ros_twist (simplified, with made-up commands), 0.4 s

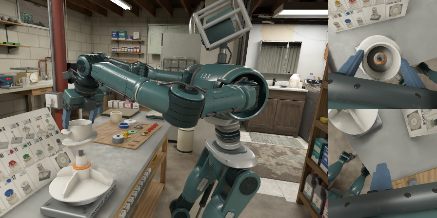R 541 -39 287, 0 0 -100, 79 -61 0, 0. L 587 151 295, 25 -34 -91, -79 -61 1, 79. Base. Camera 448 860 507, -20 -95 -22, -98 19 5

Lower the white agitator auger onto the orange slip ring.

right_twist: {linear: {x: 0.000, y: 0.000, z: 0.000}, angular: {x: 0.00, y: 0.00, z: 0.00}}
right_gripper: {position: 0.001}
left_twist: {linear: {x: -0.002, y: -0.001, z: -0.094}, angular: {x: 0.00, y: 0.00, z: 0.00}}
left_gripper: {position: 0.069}
cmd_vel: {linear: {x: 0.000, y: 0.000}, angular: {z: 0.000}}
